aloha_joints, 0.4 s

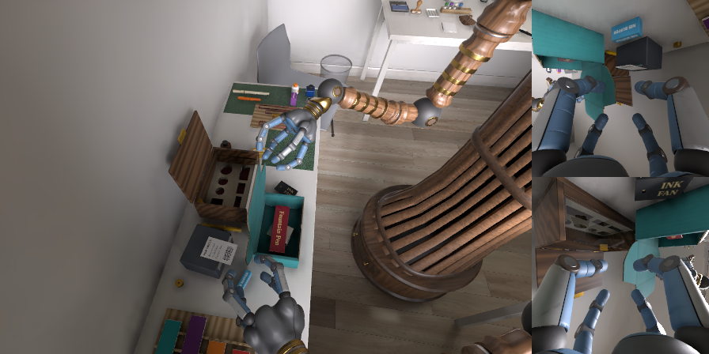R joints -15 6 14 111 39 -58 -83, 776 -74 163, 77 54 -34, -21 72 66, 70, tips 0 -45 179, 45 0 179, 0 45 179, -45 0 179. L joints 45 56 -62 50 117 -71 -132, 884 282 163, 33 -88 -34, 57 48 -66, 77, tips 0 48 179, 49 0 179, 0 -48 178, -48 0 179. Torso joints 377. Base. Camera 859 462 831, -7 -57 -82, -99 15 -2
[0.782, 0.975, -1.087, 0.873, 2.047, -1.238, -2.308, 0.39, 0.000, 0.048, 0.179, 0.049, 0.000, 0.179, 0.000, -0.048, 0.178, -0.048, 0.000, 0.179, -0.254, 0.106, 0.245, 1.932, 0.673, -1.006, -1.450, 0.36, 0.000, -0.045, 0.179, 0.045, 0.000, 0.179, 0.000, 0.045, 0.179, -0.045, 0.000, 0.179, 0.377, 0.000, 0.000, 0.000]

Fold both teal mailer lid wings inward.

[0.790, 0.963, -1.092, 0.908, 2.033, -1.221, -2.285, 0.36, 0.000, 0.043, 0.179, 0.045, 0.000, 0.180, 0.000, -0.045, 0.179, -0.044, 0.000, 0.179, -0.265, 0.107, 0.237, 1.932, 0.652, -0.994, -1.430, 0.32, 0.000, -0.040, 0.179, 0.041, 0.000, 0.179, 0.000, 0.041, 0.179, -0.040, 0.000, 0.179, 0.377, 0.000, 0.000, 0.000]
